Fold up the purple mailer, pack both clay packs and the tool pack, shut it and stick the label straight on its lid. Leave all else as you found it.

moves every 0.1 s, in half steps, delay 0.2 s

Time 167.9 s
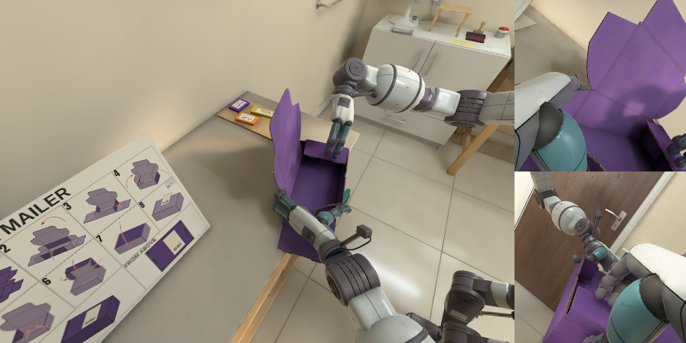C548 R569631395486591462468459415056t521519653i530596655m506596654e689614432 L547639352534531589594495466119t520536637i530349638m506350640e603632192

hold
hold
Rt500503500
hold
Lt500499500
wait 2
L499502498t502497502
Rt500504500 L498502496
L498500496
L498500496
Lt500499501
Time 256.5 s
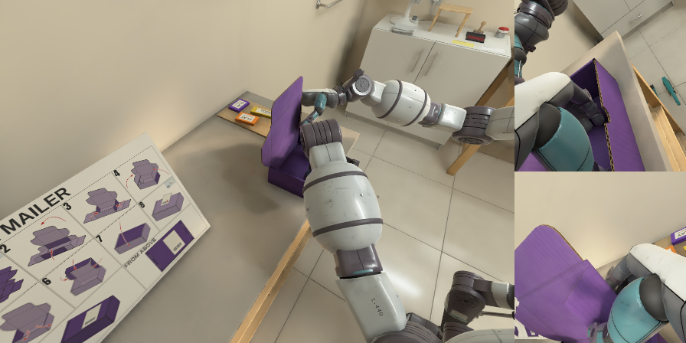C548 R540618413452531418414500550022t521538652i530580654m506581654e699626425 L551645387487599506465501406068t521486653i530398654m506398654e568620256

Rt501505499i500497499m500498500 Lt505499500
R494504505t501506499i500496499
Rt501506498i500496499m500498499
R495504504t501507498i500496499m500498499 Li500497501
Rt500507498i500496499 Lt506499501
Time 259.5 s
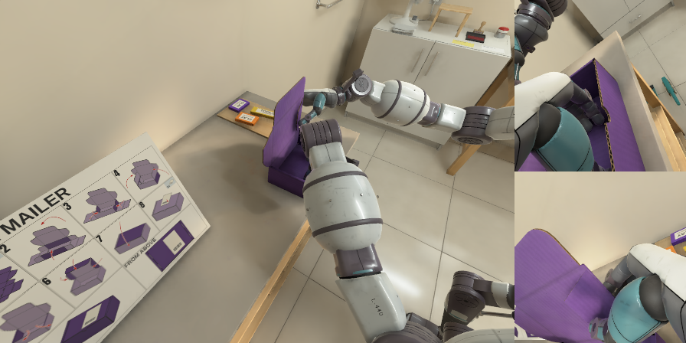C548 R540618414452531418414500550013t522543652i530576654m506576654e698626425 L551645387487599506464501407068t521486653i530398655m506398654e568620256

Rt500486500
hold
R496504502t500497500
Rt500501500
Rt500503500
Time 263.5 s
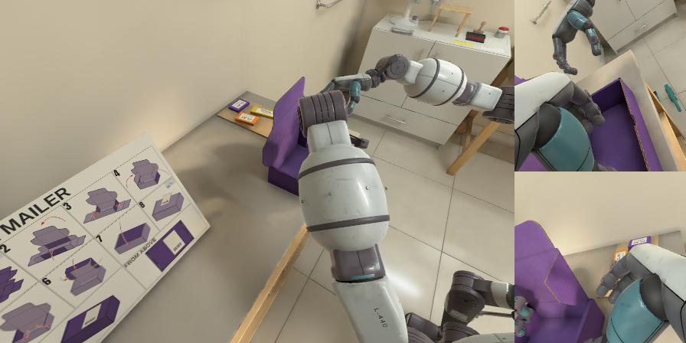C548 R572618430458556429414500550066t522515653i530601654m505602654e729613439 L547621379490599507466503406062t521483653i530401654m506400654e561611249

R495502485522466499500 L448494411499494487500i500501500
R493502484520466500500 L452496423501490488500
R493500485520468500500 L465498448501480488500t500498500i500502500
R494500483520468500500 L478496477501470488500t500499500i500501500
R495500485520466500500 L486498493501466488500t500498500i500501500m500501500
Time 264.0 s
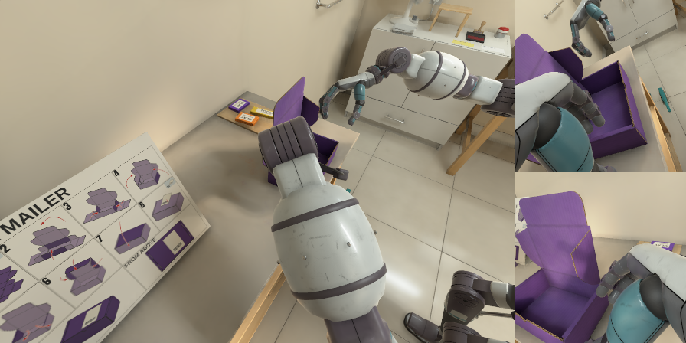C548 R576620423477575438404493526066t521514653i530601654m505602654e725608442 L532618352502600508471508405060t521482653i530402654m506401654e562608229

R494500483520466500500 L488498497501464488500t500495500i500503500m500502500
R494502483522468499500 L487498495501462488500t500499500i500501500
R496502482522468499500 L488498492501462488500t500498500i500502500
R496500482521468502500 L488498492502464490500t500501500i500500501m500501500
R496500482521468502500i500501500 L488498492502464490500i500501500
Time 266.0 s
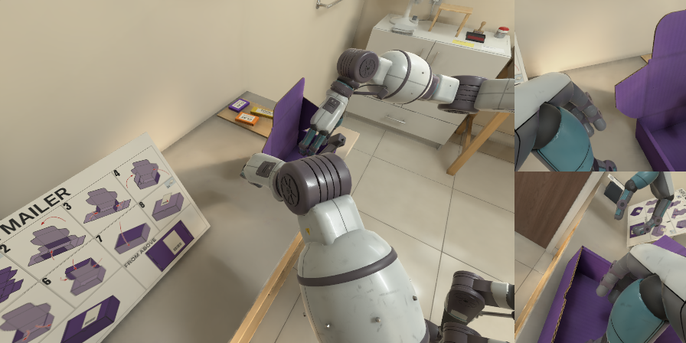C548 R554627392491599506434498425067t522514653i530602654m506602654e677603434 L517615345521591536586500448045t522475653i530410655m506408654e571616217

R499556498 L447504520534498482500t500499500i500501500
R501536502 L455508523536498482500t500498500i500501500m500501500
R503534501 L462512528536498482500t500501500m500501500
R503536501 L465518534533498481500t500499500i500501500
L464518536533500481500t500495500i500503500m500502500
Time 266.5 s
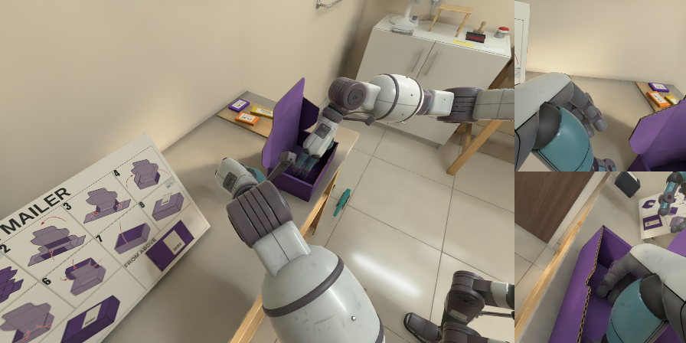C548 R550645388488599507436498423067t521514653i530602654m506602654e678610430 L503615352537569563586500450042t521473653i530411655m506410654e575623224

Ri501501501 L463520539533500481500t500499500i500501500
L465520538533498481500i500499500
Rt502501501 L477514526523498487500
Ri502502501 L490508511509498496500i500499500
Rt503501501 Lt500501500
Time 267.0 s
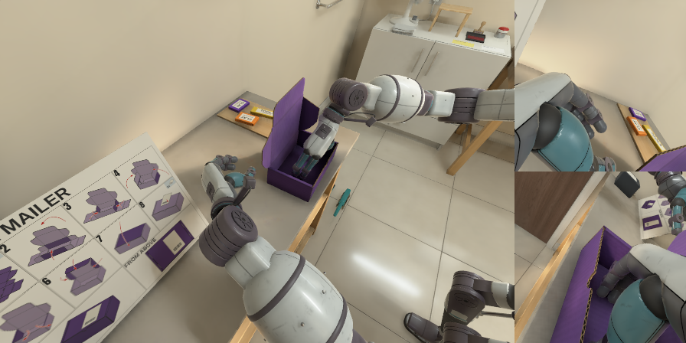C548 R551645388488599508436498424068t520513653i529601654m506602654e678611430 L495617361547538579586500449038t521471653i530413655m506412654e579632239

hold
Ri502503501
hold
Rt503500500 L495504504
L492506506
Rt503500500
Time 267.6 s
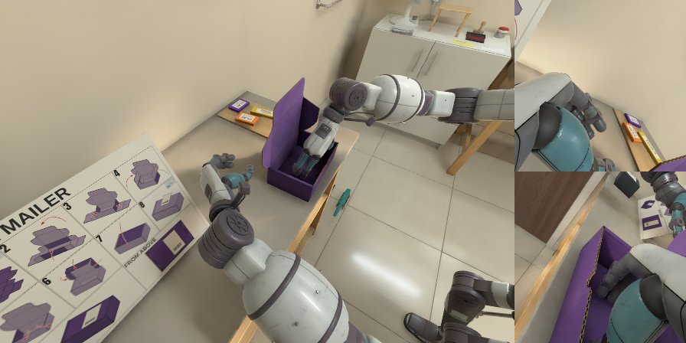C548 R550645388488599508435498424067t521514653i530601655m506602654e678610430 L494617363547534581587500450040t521472653i530412655m506412654e580633241

Ri502504501
Rt504501501
hold
Ri502504500
L504506518501500497500
Rt504500500 L514508540503500497500
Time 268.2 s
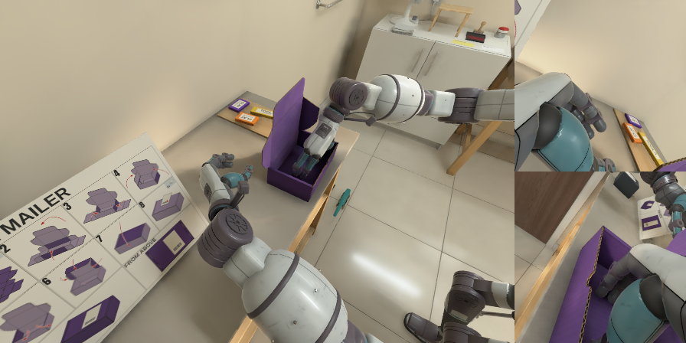C548 R550645388487599507436498424067t521514653i530601655m506602654e679611430 L494618363547534581587500450040t521472653i530412655m506412654e580633242

Ri501505500 L523508555504500498500
L526508556504500498500
L529506529
L533506489
Rt504499501 L539504471
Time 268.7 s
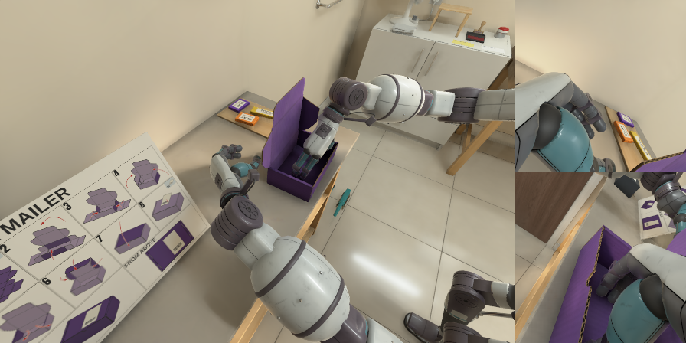C548 R551645388488599508436498423067t521515653i530602654m506602654e678610430 L500618374548531582586500450040t521472653i530412655m506412654e581635247

L546502475e527518453
R501536502 L549502491e525516462
L549504506
L545506526t501504501
L537504542
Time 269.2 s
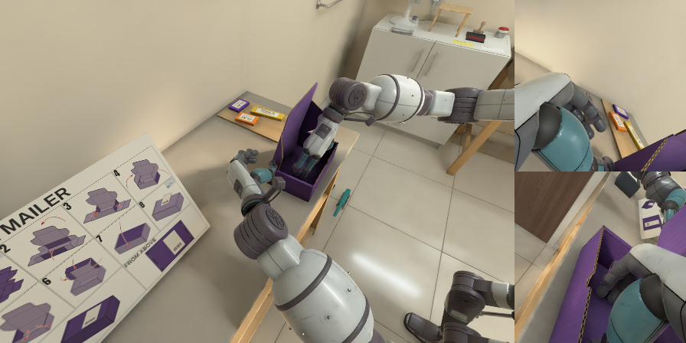C548 R550645388488599508436498423067t521514653i530601654m506602654e678610430 L510618368547531583587501450037t520469652i530412655m506412654e588640238

L529500553t502507502
L522494558t502504501
Ri501506501 L512496545t501496500i500504500m500504500
L503500525t501498499i500505500m500505500
L497504512t500498500i500505500
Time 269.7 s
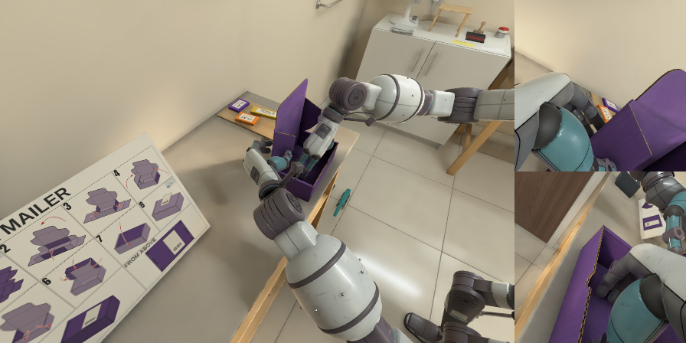C548 R550645388488599508436498423067t521514653i530601654m506602654e678610430 L521617379548531582586500450041t521474654i530412655m506412654e590642242

L498504510i500505500m500505500
Rt504499500 L499504512t501500500i500507500m500507500
L497504512t501500500i500505500m500505500
L496504511i500505500m500505500
Rt504499500 L496504511i500505500m500505500
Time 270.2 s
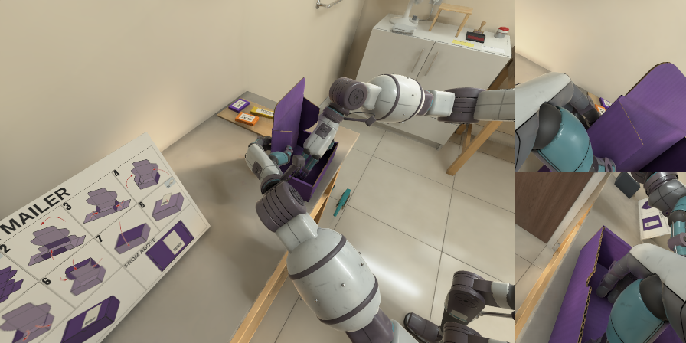C548 R550645388488599508436498423067t521514653i530601655m506602654e678610430 L521617382548531582586500450030t521472653i530421655m506421654e590642244

L497504508i500505500m500505500
Li500505500m500505500
Li500501500m500505500
Rt504499501 Lt501489498i500505498m500502499
Ri501507500 Lt503476494i500511495m500504497
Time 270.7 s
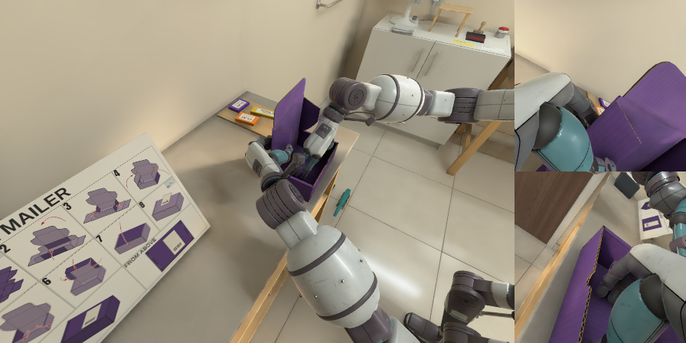C548 R550645388487599507436498423067t521514653i530601655m506602654e678611430 L522617384548531582586500450025t521472653i530427655m506427655e590642246

Lt504467490i499518492m501508495
Lt503474492i499517493m501509496
Lt501482494i499517493m501510496
Rt503497500
Lt502480494i500518493m500511496
Lt502479493i500518493
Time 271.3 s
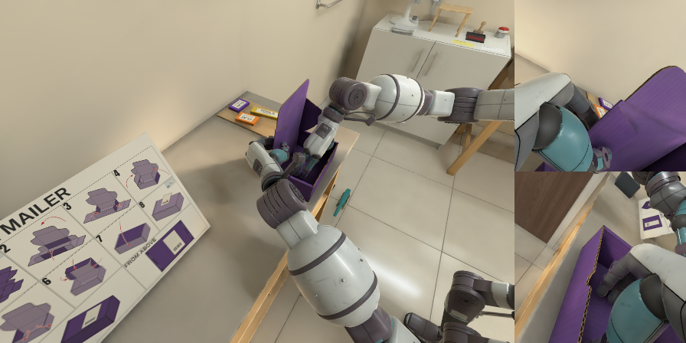C548 R550645388488599508436498423067t521515653i530602655m506602654e678610430 L522617384548531582586500450003t522456650i529434652m506432653e590642246

Rt503497501 Li500519492m500511495
hold
hold
Lt503479493m501510495
Lt501489497i502509497m501505498
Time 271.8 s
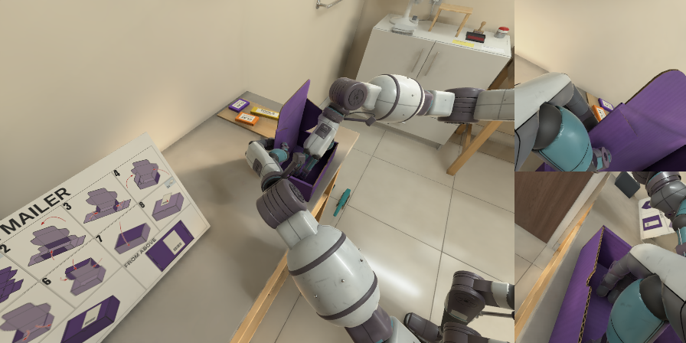C548 R550645388488599508436498423067t521514653i530602654m506602654e678610430 L522616384548531582586501450003t520458651i525435653m505434653e590642246

Lt500500499i500499500m500499500
Lt500501500
hold
Li499500500m500499500
Lt500501500i499499500m500499500
Lt500505500i499494500m500494500
Rt504496500 Lt500510500i501484500m500489499
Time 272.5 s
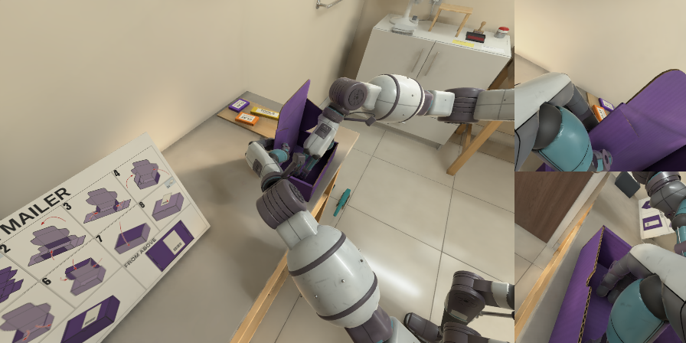C548 R550645388488599508436498423067t521514653i530602654m506602654e678610430 L522616384548531582587500450008t521460652i525433653m505432654e590642246

Lt501515501i504481500m500483500
Lt501517501i504483501m500485501
Lt501514501i503492501
Lt501509500
L496504495i501500500
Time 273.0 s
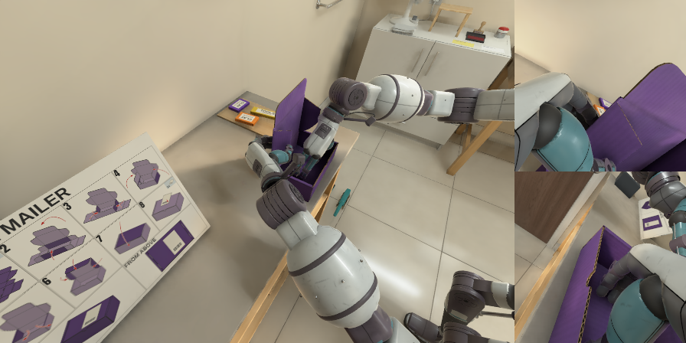C548 R550645388488599508436498423067t521514653i530602654m506602654e678610430 L522617384548531582586500450042t521476653i528413654m505414654e590642246

L495504485t501500500
Ri500507501 L494506478t501498500
Ri500508501 L494508477499502498500t501496500
L493508479t500495500
Ri501508500 L491506484t500494500
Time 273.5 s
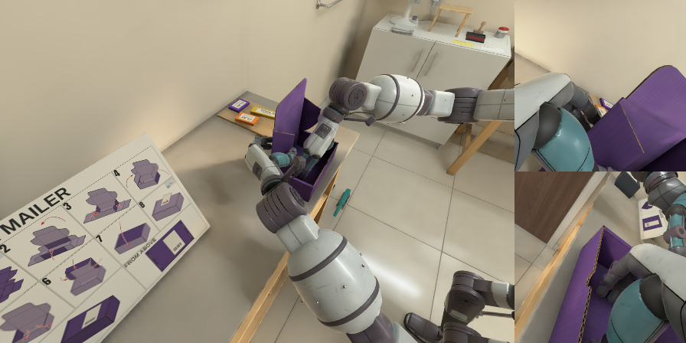C548 R550645388488599508436498423067t521514653i530601655m506602654e678611430 L521616380547531582587500450053t522484653i529411654m505411654e590642243

L490504487
Rt504496501 L489504490t499500500i500496500m500496500
Ri501508500 L489506490t499503500i500495500m500495500
L488506492
L489506494
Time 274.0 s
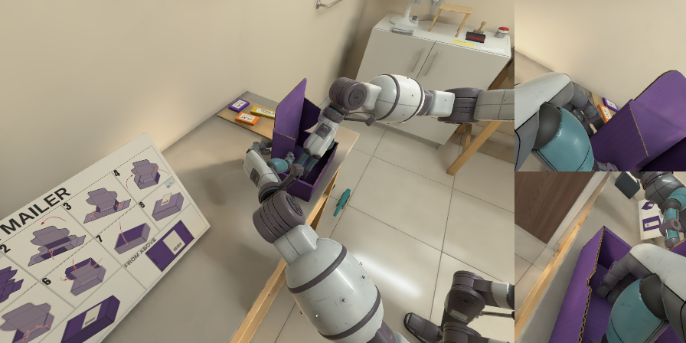C548 R550645388488599507436498423067t521514653i530601655m506602654e678611430 L520617376548531582586500449048t522479653i529410654m505410654e590642240

Ri501509500 L487504495500500500500
L487504495
L487504495t500502500i500499500m501498500
L487506495t500505500i500495500m501495500
L485504496t500508500i500492500m500492500
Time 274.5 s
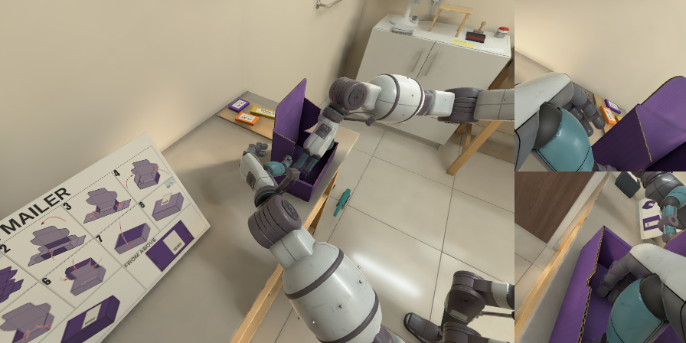C548 R550645388488599508436498423067t521514653i530602655m506602654e678610430 L518617373548531582586500449055t521482653i529406654m505406654e590641238

R503510497 L482502480t500510500i500490500m500490500
R505468487499502498500 L478498453t500507500
R512430497497500497500 L477494436t500502500
R526410523493494490500t498506499i500495500m500498500 L480490428
R539420542491490484500t497515499i499487500m500496500e500448529 L491496451498502492500t500498500
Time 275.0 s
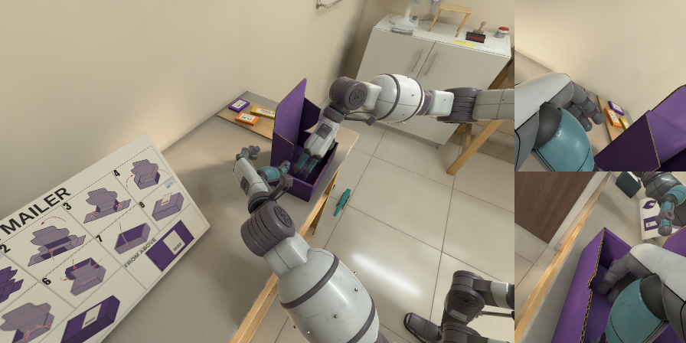C548 R551643387489599508436499423074t525511654i530609655m506602654e678610431 L514617368548531582586500449076t521492653i530395654m506395654e589640235

R540426550490490483500t497501499i499498500m500499500 L499508487494506477500t500498500
R545444561492496486500t498498500i500499500 L505520511491510467500t500502500i500496500m500496500
R554468570495502494500t499496500i500499500 L505522515490510465500t500506500i500493500m500493500
R561478575498506496500 L507518515490510465500t500509500i500490500m500490500
R563480575499508498500 L510514513491510467500t500511500i500489500m500490500
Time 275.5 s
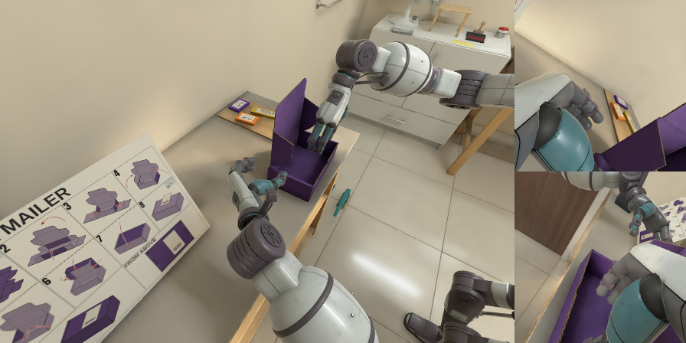C548 R559624395498600501440500420063t522518653i530603655m506600654e680599438 L512616358554527580584489447076t521491653i530394654m506394654e587637230

R555480576498510501500m500499500 L508516514491510467500t500511500i500490500m500489500
R542486582498514501500m499500500e560484525 L506520513491510467500t501511500i500490500m500489500
R523490588495518502500t500502500i500499500e549484520 L506518513491510467500t501510499i500494500m500489500
R503490593492522506500t500505500i500497500m500499500 L508520514490510465500i500495500
R495494571494518505500t500501500i500499500 L516514526491508471500t500503499i500496499
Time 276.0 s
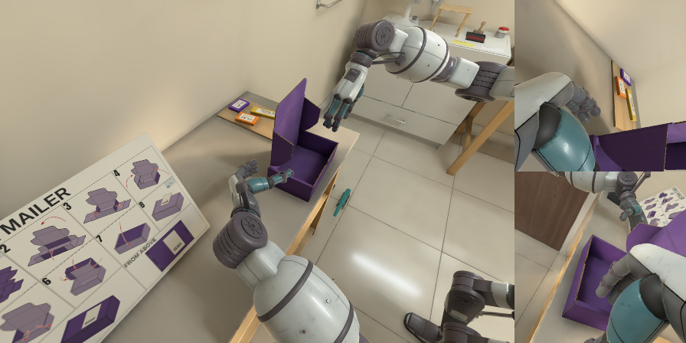C548 R575617418499600499434499425064t521516653i530601655m506601654e697595445 L515621361569511572568456442110t521507653i530376654m506377655e582634235

R497500532497510503500t500499500 L528512547493504481500
L526506543496502491500
L514502520
hold
hold
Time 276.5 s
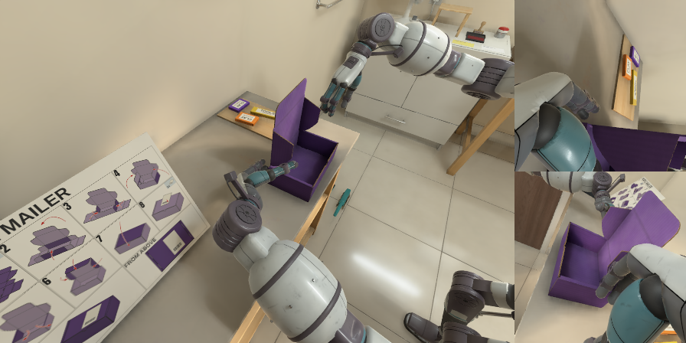C548 R575616432495600495425492434062t521517653i530599655m506600654e702594447 L520624370574499567553438441119t522514652i530371654m506370655e580633243

hold
hold
hold
R502500499 L504498498
R504498498
hold
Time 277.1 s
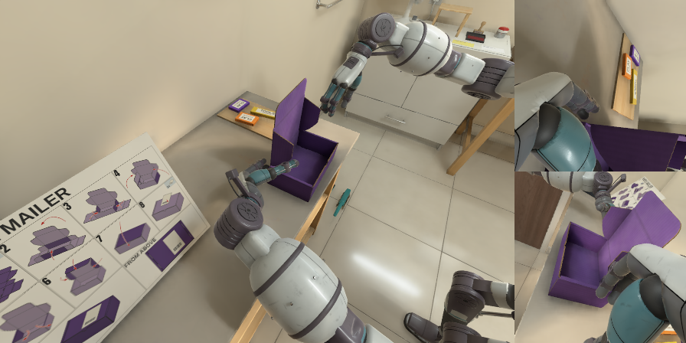C548 R575616432495600495425493434062t521517653i530599655m506600654e702594447 L520624370574500567553438442119t522514652i530371654m506370655e580633243

hold
hold
hold
L502500499
L503500501 B501499501
L503500501 B501498502
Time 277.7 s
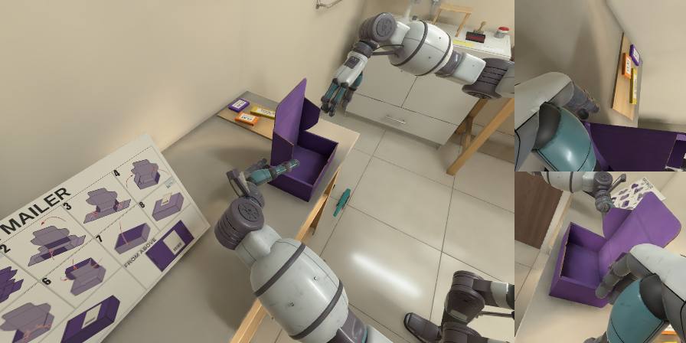C548 R576616432495600495425493434062t521517653i530599655m506600654e703594447 L521623370574500567553438442119t522514652i530371654m506370655e580633243

L503502503500502500500 B502498502
L505502502 B502497503
L505500502500502500500 B502497504
L505500502500502500500 B503496505
R500500500 L506498504 B504496505
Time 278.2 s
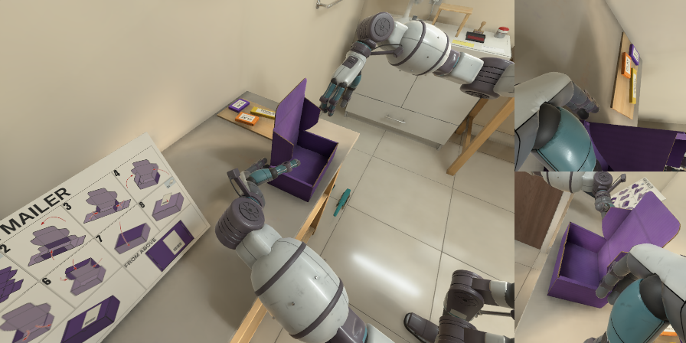C548 R575616432495600495425493434062t521517653i530599655m506600654e702594448 L521623370574500567553438442119t522514652i530371654m506370655e580633243

L507500506500502500500 B504495505
L509502505500504500500 B504495506
L511500504 B504495507
L510500504500502500500 B505494508
L510500504500504500500 B505493508
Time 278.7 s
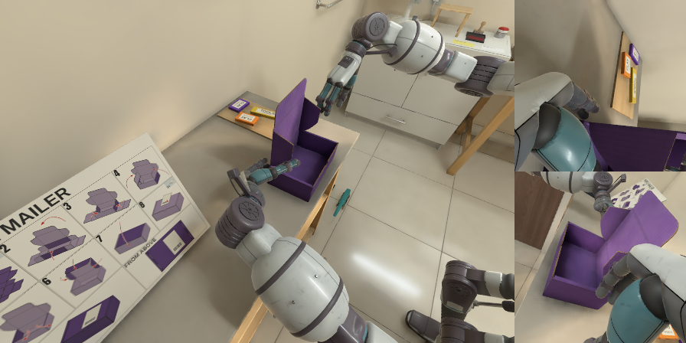C548 R571616432495600495427493432062t521517653i530599655m506600654e698594451 L521623370574500567553439441119t522514652i530371654m506370655e581633244

L509500507500504500500 B506493508
L511500506500504500500 B506493508
L513500506500504500500 B506493509
L513500506500504500500 B506493510
L513500506500504500500 B507492510
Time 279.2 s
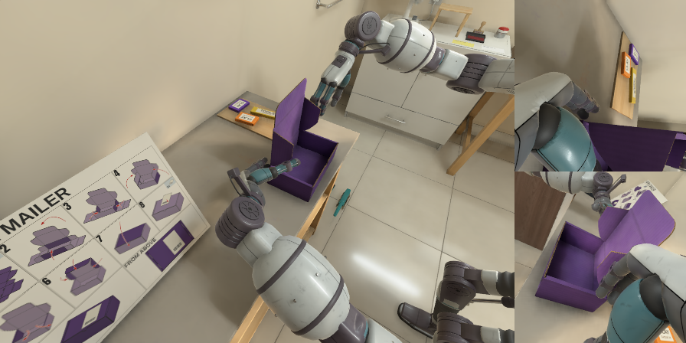C548 R566616433495600495429493430062t521517653i530599655m506600654e693594455 L521623371574500567553438441119t522514652i530371654m506370655e582634246

L513500506500504500500 B507492510
L514502508500504500500 B507492510
L513502508500504500500 B507491510
L513500506500506500500 B507491510
L515498506 B507492510
